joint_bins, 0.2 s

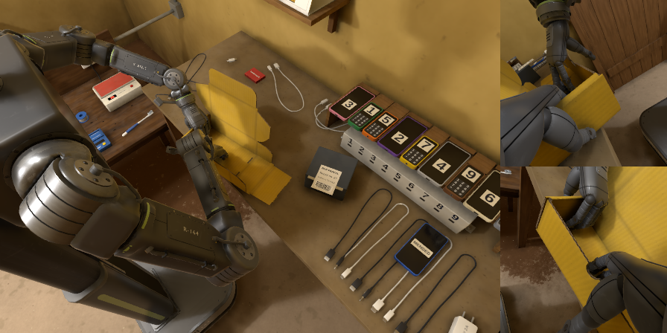R joints 26 29 -70 116 20 -76 43, 345 -15 879, -20 -8 -98, 83 51 -21, 81, tips 13 -11 103, 18 89 104, 3 97 103, -11 90 102, -23 88 86. L joints 47 48 -83 95 -76 46 121, 379 116 872, -20 -10 -98, -5 99 -9, 3, tips 14 -31 103, 14 -48 104, 2 -46 104, -10 -46 100, -23 -46 92. Torso joints 851. Base. Camera 167 -533 1668, 29 46 -84, 77 -64 -9

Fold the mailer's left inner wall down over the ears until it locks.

128 128 128 128 128 128 128 255 128 128 128 128 128 128 128 126 129 128 128 128 128 128 128 128 128 128 128 128 128 127 0 128 128 128 128 128 128 128 128 128 128 128 128 128 128 128 128 128 128 128
